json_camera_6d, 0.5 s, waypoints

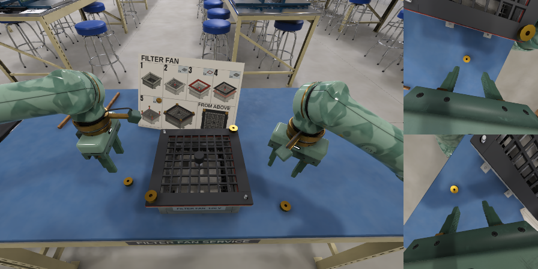R 219 86 478, 0 69 72, -84 -40 38, 52. L -233 66 480, 0 70 72, 3 72 -70, 52. Base. Head 0 46. Camera 551, 0 -69 -72
{"right": {"position": [0.219, 0.086, 0.478], "rotation": [-0.550, 0.603, -0.578, -0.835, -0.397, 0.380], "gripper": 0.052}, "left": {"position": [-0.233, 0.066, 0.480], "rotation": [1.000, -0.018, 0.021, 0.028, 0.718, -0.696], "gripper": 0.052}, "base": [0.000, 0.000, 0.000], "head": [0.001, 0.804]}

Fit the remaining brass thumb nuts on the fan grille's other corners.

{"right": {"position": [0.241, 0.126, 0.469], "rotation": [0.419, 0.656, -0.628, -0.908, 0.306, -0.287], "gripper": 0.052}, "left": {"position": [-0.244, 0.084, 0.510], "rotation": [0.532, -0.602, 0.595, 0.846, 0.382, -0.371], "gripper": 0.052}, "base": [0.000, 0.000, 0.000], "head": [0.000, 0.804]}
